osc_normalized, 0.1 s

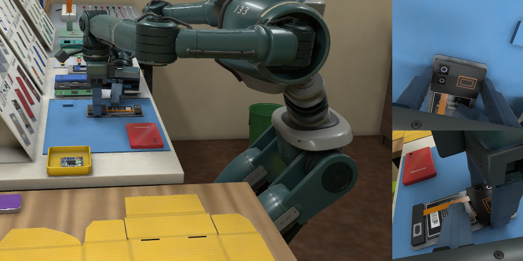R 416 -7 22, 15 89 -42, 99 -16 2, 0. L 462 9 19, -1 0 -100, -2 -100 0, 64. Base. Camera 507 1454 487, -19 -92 -34, -98 19 5

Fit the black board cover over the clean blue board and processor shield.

[0.000, 0.000, 0.000, 0.000, 0.000, 0.000, 1.00, 0.000, -0.001, -0.013, 0.000, 0.000, 0.000, -0.04, 0.000, 0.000, 0.000]
